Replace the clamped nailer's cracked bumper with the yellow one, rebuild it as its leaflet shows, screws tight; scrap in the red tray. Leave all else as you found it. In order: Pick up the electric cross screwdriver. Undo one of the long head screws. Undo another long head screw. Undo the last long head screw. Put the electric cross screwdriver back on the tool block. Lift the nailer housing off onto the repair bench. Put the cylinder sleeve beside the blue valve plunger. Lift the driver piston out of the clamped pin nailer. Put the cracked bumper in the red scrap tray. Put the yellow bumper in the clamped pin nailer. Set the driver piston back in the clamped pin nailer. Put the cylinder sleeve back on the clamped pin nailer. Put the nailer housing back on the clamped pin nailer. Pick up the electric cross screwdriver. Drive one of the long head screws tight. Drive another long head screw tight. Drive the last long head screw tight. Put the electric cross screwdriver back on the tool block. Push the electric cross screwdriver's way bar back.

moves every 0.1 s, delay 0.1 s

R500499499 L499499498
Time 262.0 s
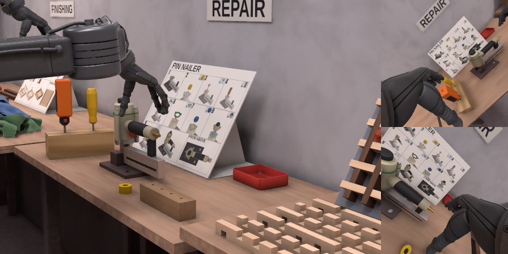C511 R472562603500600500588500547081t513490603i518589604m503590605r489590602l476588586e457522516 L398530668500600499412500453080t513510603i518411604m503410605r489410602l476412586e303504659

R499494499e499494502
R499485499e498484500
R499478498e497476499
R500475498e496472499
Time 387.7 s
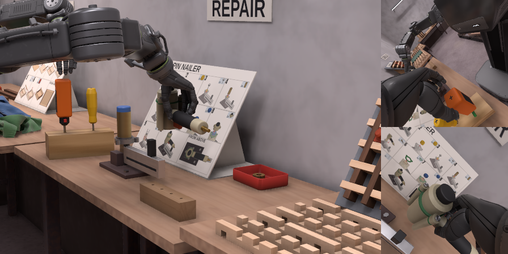C511 R491564618502600501582498557024t513520604i517557606m503557605r489556602l477552592e457515529 L409546689499600500469500595062t512498605i518423606m504423605r489423602l477424591e333515727

R454462538495499498500i499481493e506467542
R455468536t501533486m500490496e501461544
R458474534497500499500e496456543
R461480531497500499500e491454542
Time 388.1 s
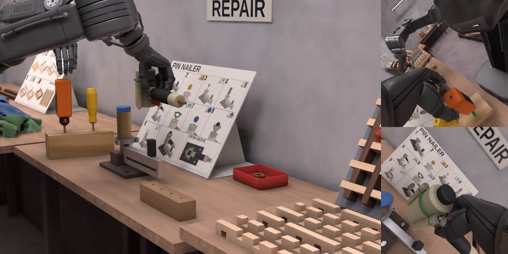C511 R477553631504600496582499558024t513520604i517557606m503557605r489556602l477552592e459505541 L409546689499600500469500595062t512498605i518423606m504423605r489423602l477424591e333515727

R465487527e488459539
R470493523498500499500e490470535
R477502517e494484527
R484508512t500532487i500482494e499495520
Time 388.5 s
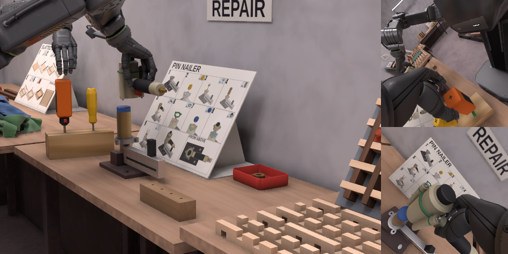C511 R466550640505600493582500557024t513520604i517557606m503557605r489556602l477552592e456492553 L409546689499600500469500595062t512498605i518423606m504423605r489423602l477424591e333515727

R490511506e501501513
R495510502500499500500e502503508
hold
R499502499
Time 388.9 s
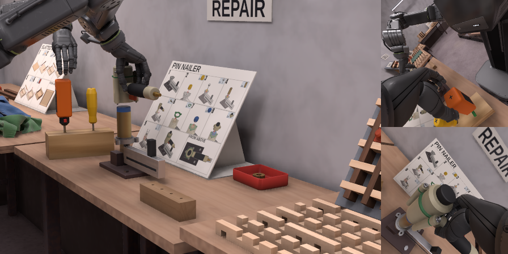C511 R463553642505600493582500558024t512520604i517557606m503557605r489556602l477552592e456491559 L409546689499600500469500595062t512498605i518423606m504423605r489423602l477424591e333515727

hold
hold
Rt501531487m501490497
Ri500483494
hold
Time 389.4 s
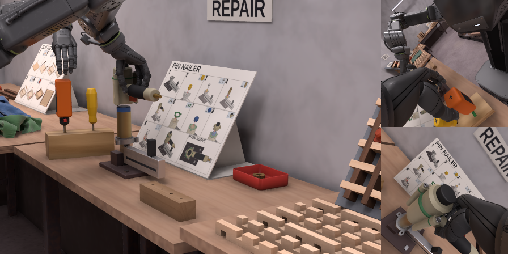C511 R463554642505600493581500558024t512520604i517557606m503557605r489556602l477552592e456491559 L409546689499600500469500595062t512498605i518423606m504423605r489423602l477424591e333515727

Rt500532487i500482494
R499498498
hold
hold
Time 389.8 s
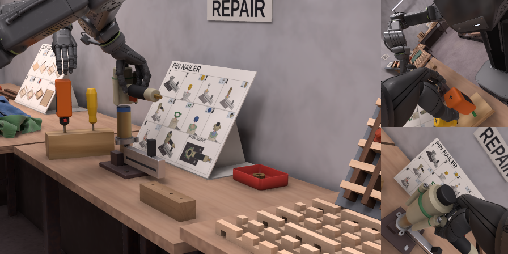C511 R463554642505600493581500558024t512520604i518557606m504557606r489557602l477552592e456491559 L409546689499600500469500595062t512498605i518423606m504423605r489423602l477424591e333515727

hold
hold
Rt501531487i499483494
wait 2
R499498499500501500500
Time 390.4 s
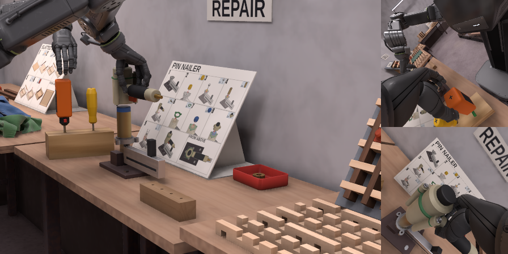C511 R463554642505600493581500558024t512520604i518557606m504557606r489557602l477552592e456491559 L409546689499600500469500595062t512498605i518423606m504423605r489423602l477424591e333515727

R499498499499503500500
R499499499499505500500e496493508
R500499499499505500500
R499500499
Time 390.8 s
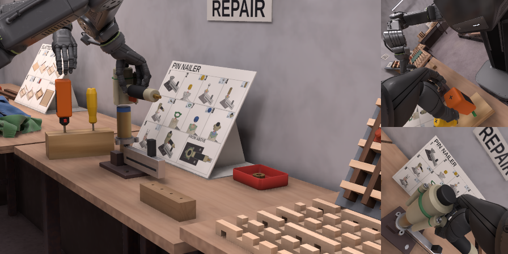C511 R463554642505600492583501555024t512520604i517557606m504557606r489557602l477552592e456491560 L409546689499600500469500595062t512498605i518423606m504423605r489423602l477424591e333515727

R499506499
R499515499
R499523499
R500528499
